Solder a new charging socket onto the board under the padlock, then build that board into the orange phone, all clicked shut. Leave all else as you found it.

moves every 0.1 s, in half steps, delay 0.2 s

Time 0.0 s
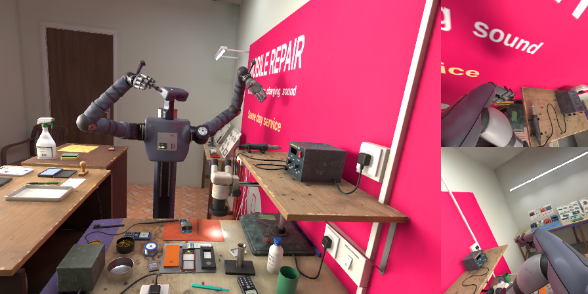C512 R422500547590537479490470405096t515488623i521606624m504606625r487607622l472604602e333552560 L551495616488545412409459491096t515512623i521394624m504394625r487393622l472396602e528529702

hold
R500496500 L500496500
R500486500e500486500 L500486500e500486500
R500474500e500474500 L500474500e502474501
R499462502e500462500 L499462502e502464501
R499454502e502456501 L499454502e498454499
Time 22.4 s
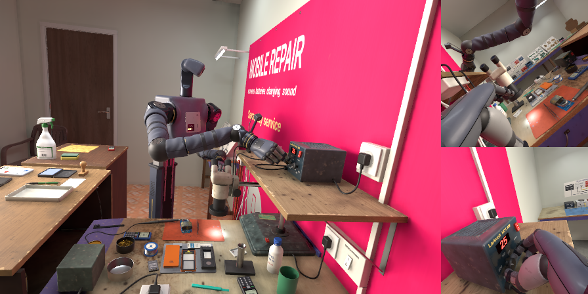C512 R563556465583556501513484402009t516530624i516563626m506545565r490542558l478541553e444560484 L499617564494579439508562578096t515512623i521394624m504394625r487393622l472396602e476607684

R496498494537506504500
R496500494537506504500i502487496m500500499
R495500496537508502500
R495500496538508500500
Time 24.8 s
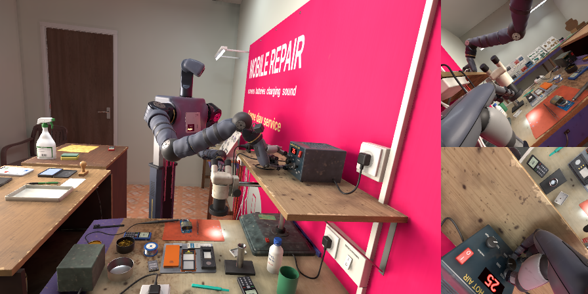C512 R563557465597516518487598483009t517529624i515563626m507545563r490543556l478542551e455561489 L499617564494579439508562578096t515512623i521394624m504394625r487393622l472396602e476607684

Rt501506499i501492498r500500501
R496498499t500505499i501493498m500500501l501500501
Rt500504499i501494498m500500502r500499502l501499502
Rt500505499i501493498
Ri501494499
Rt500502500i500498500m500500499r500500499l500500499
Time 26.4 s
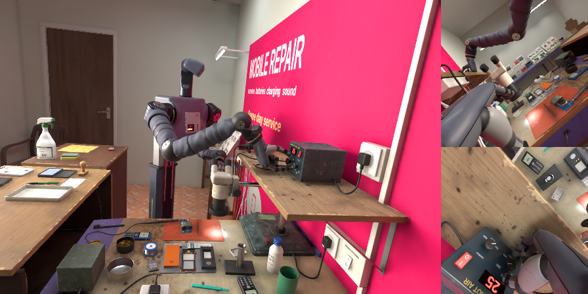C512 R562557465597515517487598485022t516521625i515573626m507544569r490541561l478540556e455562489 L499617564494579439508562578096t515512623i521394624m504394625r487393622l472396602e476607684

R498500499m500500502r500500502l500500502
R482500498i500499499r500500502
R459496497500498500500t499498500i500501499r500500502
R445478494492492504500t500490500i500510500r500501501
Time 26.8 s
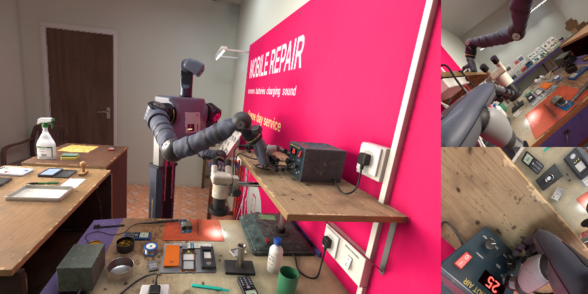C512 R562557465597515517487598485022t516521625i515573626m507543574r490539564l478540559e453562489 L499617564494579439508562578096t515512623i521394624m504394625r487393622l472396602e476607684

R442460491483486507500t500486500i500515500
R444448492477480507500t500488500e466468476
R447452495474476508500e468464476
R449460495473476510500
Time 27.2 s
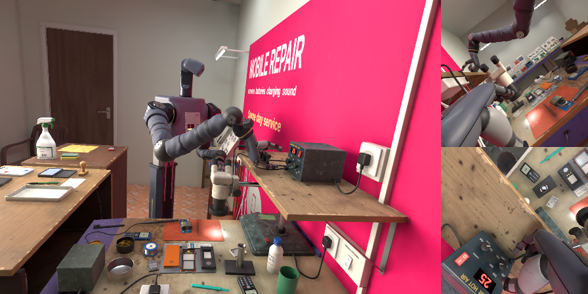C512 R550551463596520522486596476038t515511625i515584626m507544574r490540566l478540559e445559485 L498617564494579439508562578096t515512623i521394624m504394625r487393622l472396602e476607684

R450470498476476509500
R449480500476476509500
R447490501474474508500
R447500501475474506500
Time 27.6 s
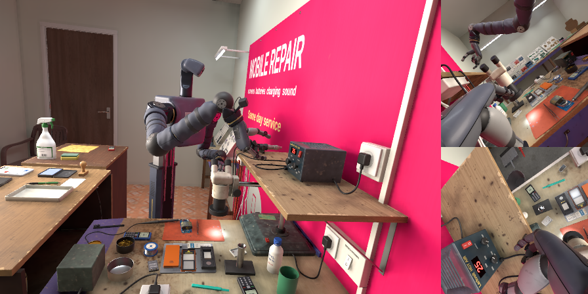C512 R539544463589531534486589456044t515506625i515587625m507544574r490540566l478540559e439554481 L499617564494579439508562578096t515512623i521394624m504394625r487393622l472396602e476607684

R448508504475474506500
R449516506475474506500
R449522506475474506500
R451528507475474506500
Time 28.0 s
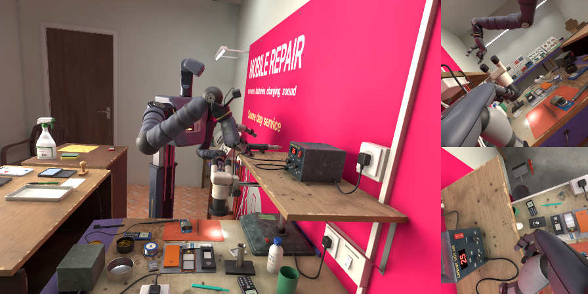C512 R527545464580543543492577437044t515506625i515587625m507544574r490540566l478540559e429554479 L499617564494579439508562578096t515512623i521394624m504394625r487393622l472396602e476607684

R451532509475474506500
R453538509477476507500
R452542511477476507500
R454546512475474504500
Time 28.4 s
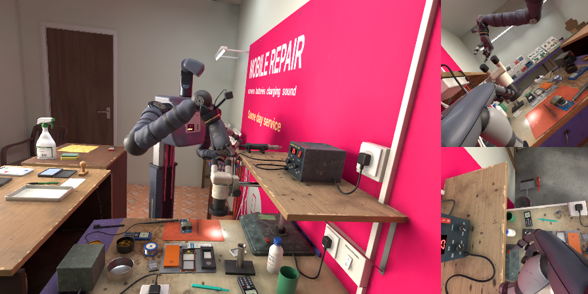C512 R516552466568555548503563423044t515506625i515587625m507544574r490540566l478540559e416556479 L499617564494579439508562578096t515512623i521394624m504394625r487393622l472396602e476607684

R456550512475474504500
R458552513475474506500
R459554514475474506500
R459556516475476506500e432482515
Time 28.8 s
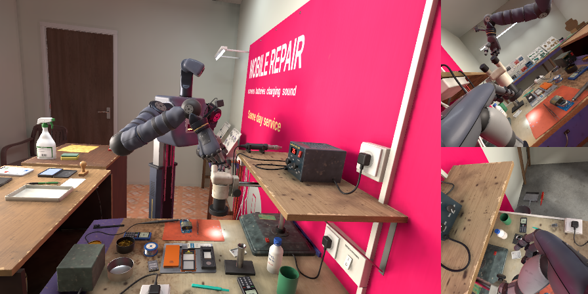C512 R505563468557567548516548414044t515506625i515587625m507544574r490540566l478540559e402557482 L499617564494579439508562578096t515512623i521394624m504394625r487393622l472396602e476607684

R461556516475476506500
R463556517475476506500
R465556518475476506500
R466556518475476506500
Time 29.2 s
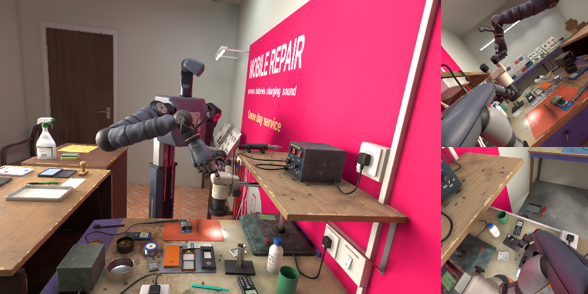C512 R496575471545578543531532410044t515506625i515587625m507544574r490540566l478540559e388553485 L499617564494579439508562578096t515512623i521394624m504394625r487393622l472396602e476607684

R466556518475476506500
R468556519475476506500
R470556519474476508500
R472554520474476508500
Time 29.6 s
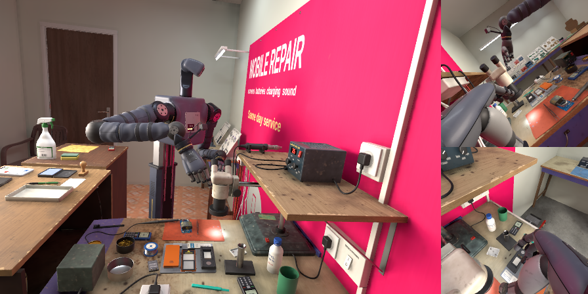C512 R488588475534588534546516413044t515506625i515587625m507544574r490540566l478540559e379545488 L499617564494579439508562578096t515512623i521394624m504394625r487393622l472396602e476607684

R473552523474476508500
R475550523475476506500
R477550524475476506500
R477550524472476507500
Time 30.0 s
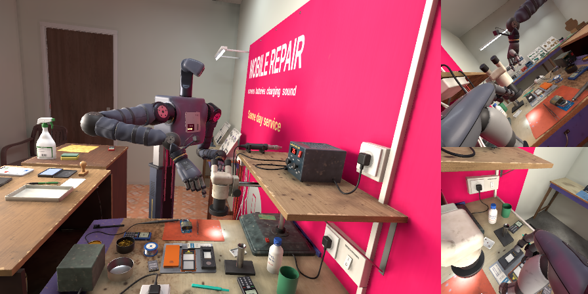C512 R482600479523595521561503421044t515506625i515587625m507544574r490540566l478540559e375540489 L499617564494579439508562578096t515512623i521394624m504394625r487393622l472396602e476607684

R479548525472478507500
R481546525474478508500
R482544528473476510500
R483542530473476510500
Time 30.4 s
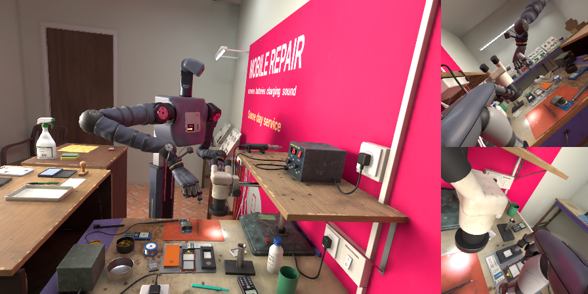C512 R477611484516599505574492433044t515506625i515587625m507544574r490540566l478540559e374540490 L499617564494579439508562578096t515512623i521394624m504394625r487393622l472396602e476607684

R485540531474478508500
R485540531476478509500
R487538533475476511500
R488536536473476510500
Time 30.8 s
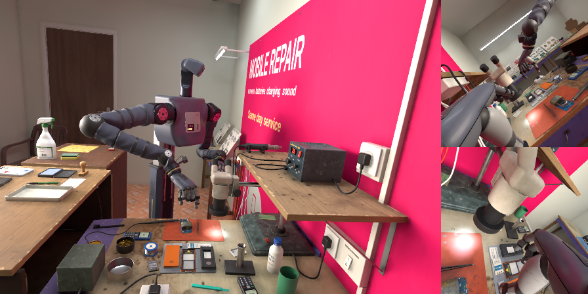C512 R473620489509599487585485450044t515506625i515587625m507544574r490540566l478540559e374546491 L499617564494579439508562578096t515512623i521394624m504394625r487393622l472396602e476607684

R488536536473476510500
R489534539473476510500
R492532542474476508500
R492532544476478509500
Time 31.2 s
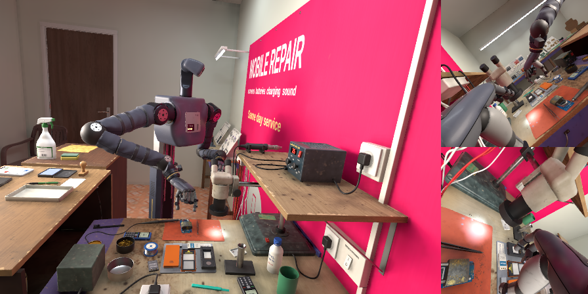C512 R470628496506595470594484470044t515506625i515587625m507544574r490540566l478540559e374555494 L499617564494579439508562578096t515512623i521394624m504394625r487393622l472396602e476607684

R491532545475478511500
R494530549475476511500
R493530551475476511500
R494530555474476508500e505546523
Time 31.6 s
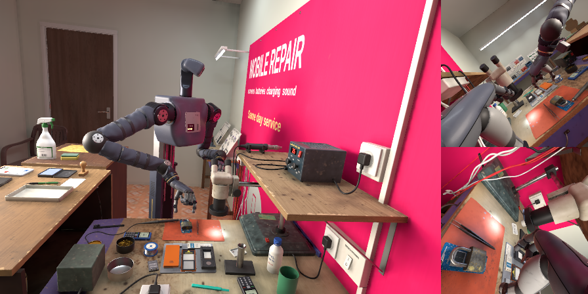C512 R468635505506588453599487489044t515506625i515587625m507544574r490540566l478540559e374565498 L499617564494579439508562578096t515512623i521394624m504394625r487393622l472396602e476607684

R495530558474474508500e506546525
R497528558476476509500
R497528560478478507500
R496524549483482507500
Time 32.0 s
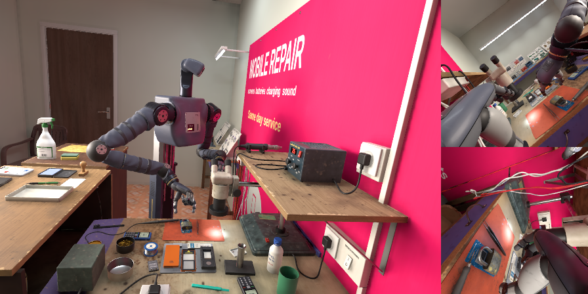C512 R467641517511578438599494510044t515506625i515587625m507544574r490540566l478540559e375576504 L499617564494579439508562578096t515512623i521394624m504394625r487393622l472396602e476607684

R499516535488488504500
R500508519493494502500
hold
hold
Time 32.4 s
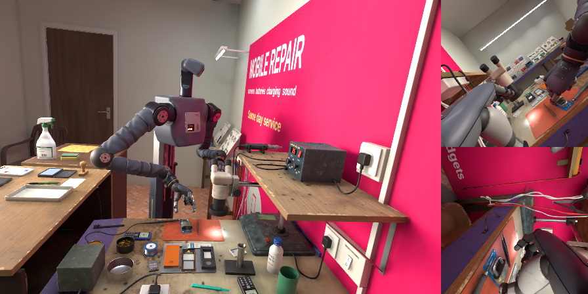C512 R467645526516571431598500522044t515506625i515587625m507544574r490540566l478540559e375582509 L499617564494579439508562578096t515512623i521394624m504394625r487393622l472396602e476607684

hold
Rt500498500i501503501m499500504
Rt500493500i503509501m499503520
Rt500487500i506514500m498520541
Rt500484499i506512499m500553546
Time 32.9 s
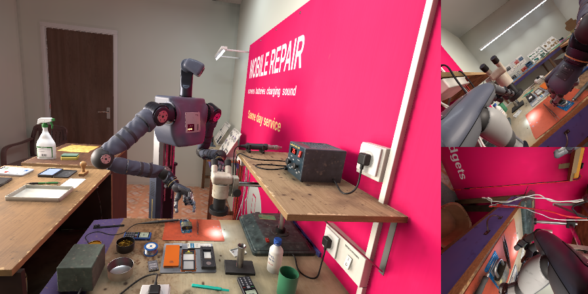C512 R467645526516570431598500522048t515504625i516591626m506543580r490540566l478540559e375582509 L499617564494579439508562578096t515512623i521394624m504394625r487393622l472396602e476607684

Rt500488498i506509498m500554530
Rm502542510
Rm501519500
hold
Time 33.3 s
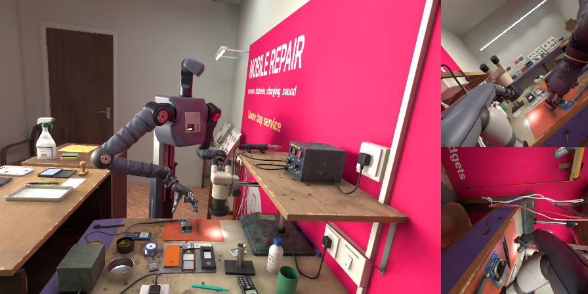C512 R467645526516570431598500522096t515488623i523604625m505598626r490540566l478540559e375582509 L499617564494579439508562578096t515512623i521394624m504394625r487393622l472396602e476607684

R499502497t500503501i500497501m500497500
R503508478t500512502i500489501m500489500
R510518457502500501500t500511501i500489500m500489500
R514526446t500513500i500491499m500489499
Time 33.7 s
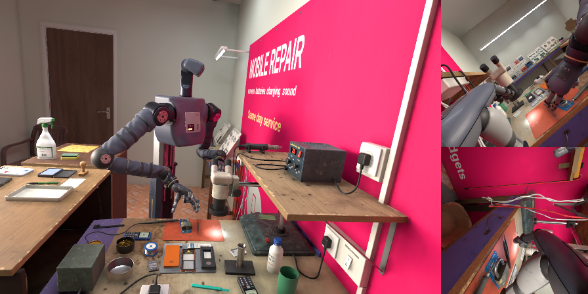C512 R467646524516570431598500522093t515491624i524599626m506600626r490540566l478540559e375581508 L499617564494579439508562578096t515512623i521394624m504394625r487393622l472396602e476607684

R514532441t500509500i500494499m500496500
R510530451t500505500m500495500
R507522467t500504500
R503512484t500511500i500495501m500493500r500500498l501500499
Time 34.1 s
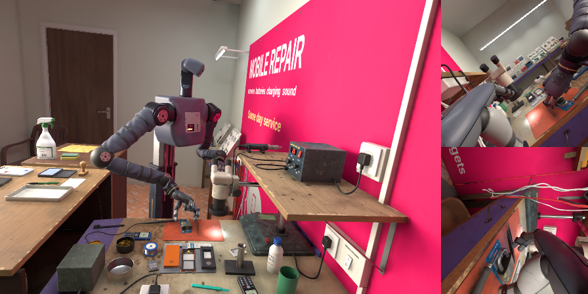C512 R470652513515571431598500522070t515505625i524588625m506591625r490540566l478540559e377579505 L499617564494579439508562578096t515512623i521394624m504394625r487393622l472396602e476607684

Rt500502500i500498500m500499500r500500501l501500500
Rt500498500i500501500m500499500r500500501
Rt500501500i500499500m500497500
Ri500496500m500495500
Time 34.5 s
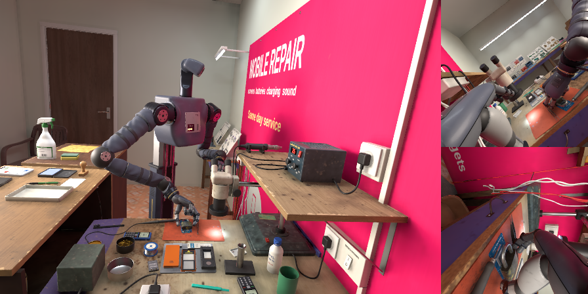C512 R470653511515571431598500522062t515509625i524586626m506587625r490540566l479540559e377579505 L499617564494579439508562578096t515512623i521394624m504394625r487393622l472396602e476607684

Rt500504500i500496500m500495500
Rt500504500i500496500m500495500
Rt500504500i500495500m500495500
Rm500495500
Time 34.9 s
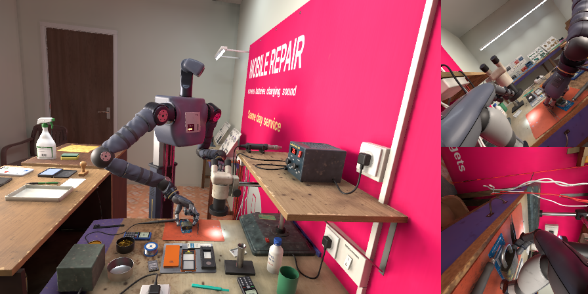C512 R470653511515571431598500522055t515512625i524582626m506582625r490540566l479540559e377579505 L499617564494579439508562578096t515512623i521394624m504394625r487393622l472396602e476607684

Rt500504500i500495500m501495500
Rt500504500i500499500m501495500
Rt500504500m500495500
Rt500504499i500497499m500498499
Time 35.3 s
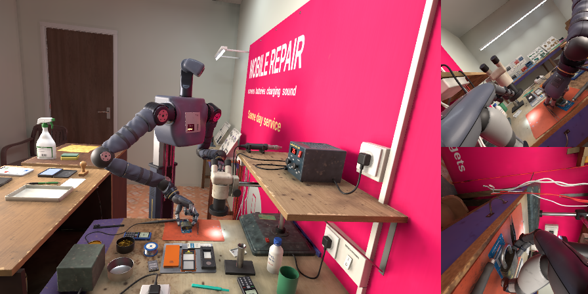C512 R470653511516571431598500522046t515516625i524578626m507576626r490540566l479540559e377579505 L499617564494579439508562578096t515512623i521394624m504394625r487393622l472396602e476607684

Rt501515497i499491498m500493497r500500498l500500499
Rt502525494i499486498m500488496r500500497l500500497
Rt502528493i499486498m499487496
Rt502529492i499484497m499486496r500500497
Rr500500497l501500498
Ri498484497l501501498
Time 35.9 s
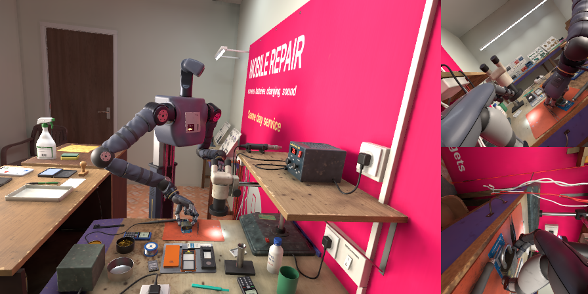C512 R470653511516571431598500522042t515519624i524577625m506574625r490540563l479540557e377579505 L499617564494579439508562578096t515512623i521394624m504394625r487393622l472396602e476607684

Rr500500497l500501498
R499498497
R491492489r500501497l500500498
R483484475500502500500
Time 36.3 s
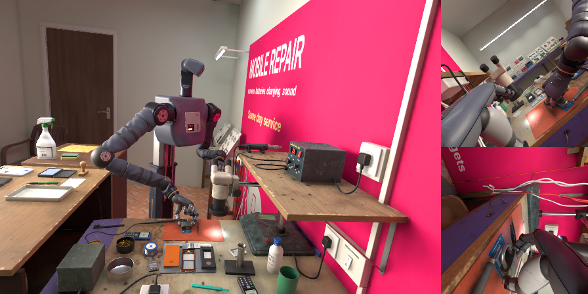C512 R470653511516571431598500522042t515519624i524577625m506574625r490540560l479541554e377579505 L499617564494579439508562578096t515512623i521394624m504394625r487393622l472396602e476607684

R469486456r500501498l500501498
R455494438
R448498430
R451500433t502527493r500501499l500501499
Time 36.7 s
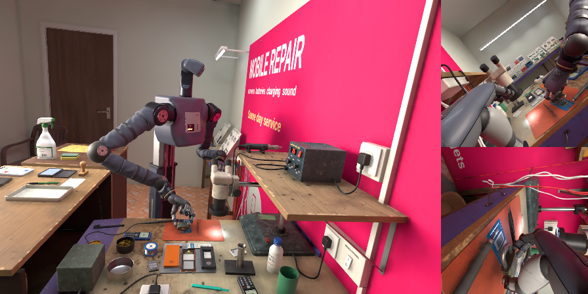C512 R464651501515571431598500521042t515519624i524577625m506574625r490541557l478541552e374570501 L499617564494579439508562578096t515512623i521394624m504394625r487393622l472396602e476607684

R466508451
R480518472t501522495i499487498m500488497
R491514489t500509499i500495500m500496499
Rt500499500i500501500m500501500r500499501l500499501
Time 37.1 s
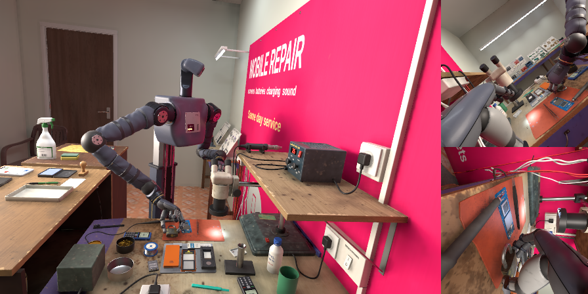C512 R456653490515571431598500521042t515519624i524577625m506574625r490542556l478542551e371562498 L499617564494579439508562578096t515512623i521394624m504394625r487393622l472396602e476607684

Rt500498500i500502500m500502500
Rt500498500i500504500m500504500
Rt500497500i500505500m500505500
Rt500488500i500513500m500511500r500500503l501499502
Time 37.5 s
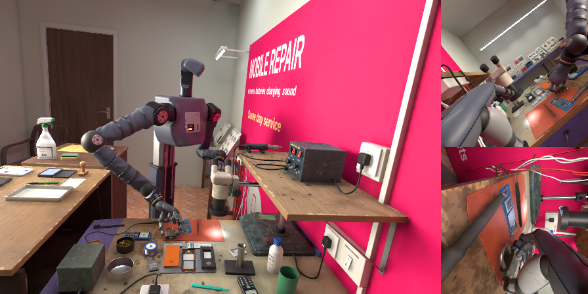C512 R456654490515571431598500521046t515516624i523578625m506576625r491541557l478541552e371562498 L499617564494579439508562578096t515512623i521394624m504394625r487393622l472396602e476607684

Rt500490500i501515500r500499504l501499504
Rt500493500i501513499l500500504
Ri501508499r500500505l500500503
hold
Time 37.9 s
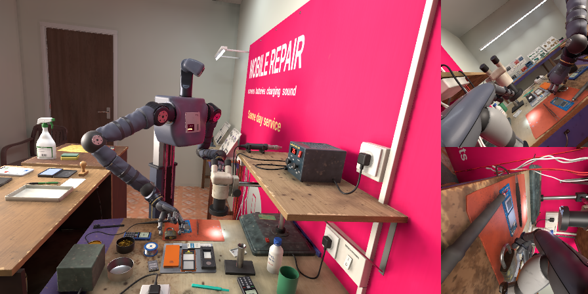C512 R456654490515571431598500521068t515506625i523592625m506586625r491540561l478540555e371562498 L499617564494579439508562578096t515512623i521394624m504394625r487393622l472396602e476607684

Ri500502500r499501503l500500502
Rt500501500i501500500r499500502
Ri500498500l500500501
Ri500497500r500500501
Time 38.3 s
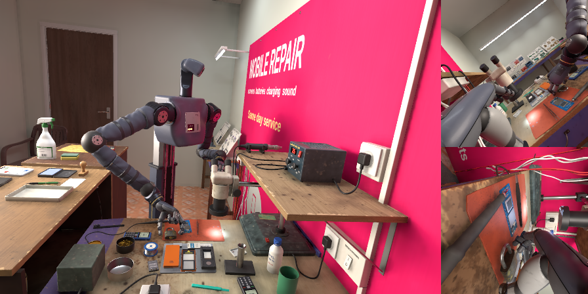C512 R456654490515571431598500521070t515506625i524595625m506587625r490540565l478541558e371562498 L499617564494579439508562578096t515512623i521394624m504394625r487393622l472396602e476607684

R499498502i500496500
R498486506i500496500l500499501
R497472509t500496500i500501500m501505500
R496460518498500499500t500488500i500508501m501512500l501499501
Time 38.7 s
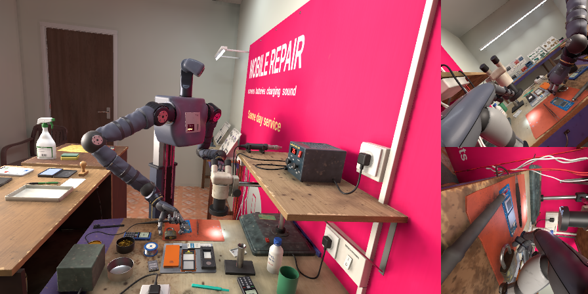C512 R455653491515571431598500521068t515506625i524591625m506587625r490540566l478540558e371561498 L499617564494579439508562578096t515512623i521394624m504394625r487393622l472396602e476607684

R495454526
R494460525
R495472520
R499486510
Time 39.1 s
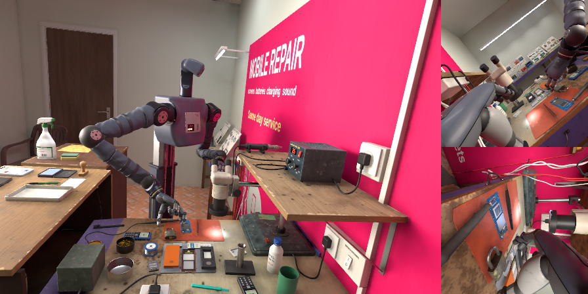C512 R454644495515570431598500521089t515495625i524599626m507598625r490540566l479539559e370555496 L499617564494579439508562578096t515512623i521394624m504394625r487393622l472396602e476607684

hold
R500500500
hold
hold
Ri499501500m499496500
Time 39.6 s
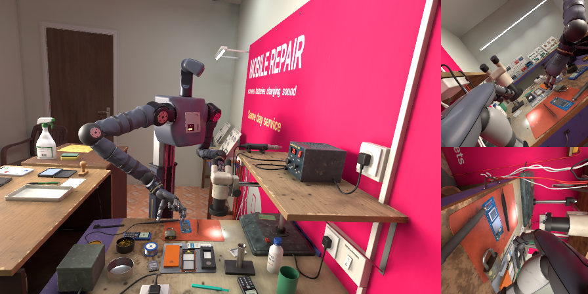C512 R454642497515570431598500521090t515494624i524599626m507599625r490540566l479539559e370554496 L499617564494579439508562578096t515512623i521394624m504394625r487393622l472396602e476607684

Rt500498499i496503499m498477495
Rt500495499i493505499m498453476
Rt500494499i493505498m500453460
Rm502470456
hold
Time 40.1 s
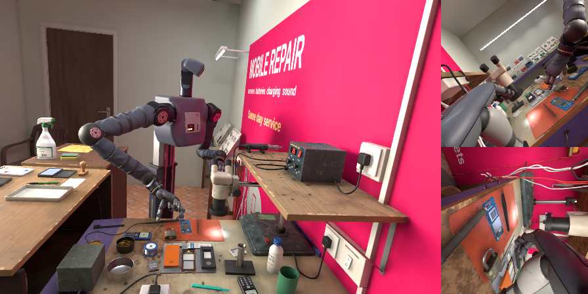C512 R454642497515570431598500521074t515490624i517604624m504554603r490540566l479539559e370554496 L499617564494579439508562578096t515512623i521394624m504394625r487393622l472396602e476607684

hold
hold
hold
hold
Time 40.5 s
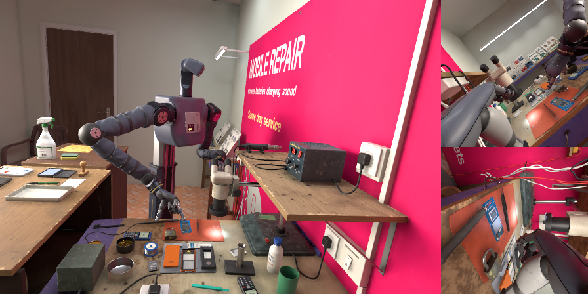C512 R454642497515570431598500521071t515488623i516605624m506543575r490540566l479539559e370554496 L499617564494579439508562578096t515512623i521394624m504394625r487393622l472396602e476607684

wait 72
R507486492502496501500t500509501i499489502
R519474481503490499500t500515501i499482498
R538484462505480497500t500515499i500484496
R554500446508472496500t500511494i500487488
R562506436510468497500t500511487i501488485
R564508435511466498500t501511484i501489488
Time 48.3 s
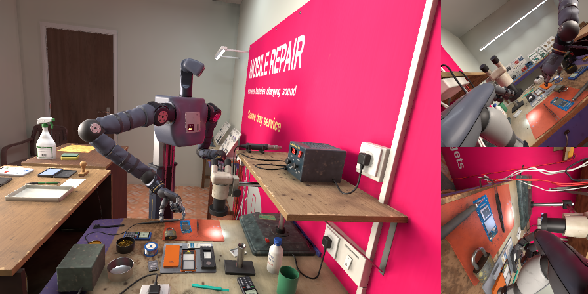C512 R460639491523572435595498532046t515504624i515587621m506543575r490540566l479539559e372549493 L499617564494579439508562578096t515512623i521394624m504394625r487393622l472396602e476607684

R567506438513466500500t501511488i502490494
R569504441511468504500t501512494i501491499
R571498446511468506500t501510498i502488500e552532477
R572494448510470508500t501511499i501488500e560536478
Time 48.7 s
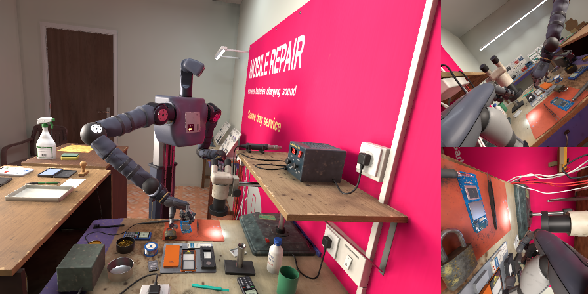C512 R475641478538577448584494553026t516517608i517573608m506543575r490540566l479539559e377555491 L498617564494579439508562578096t515512623i521394624m504394625r487393622l472396602e476607684

R573490453510470514500i501492500e570538479
R580482457511470516500i500495500
R586476466511472518500t500505500i500497500
R589472473510474520500t500506500
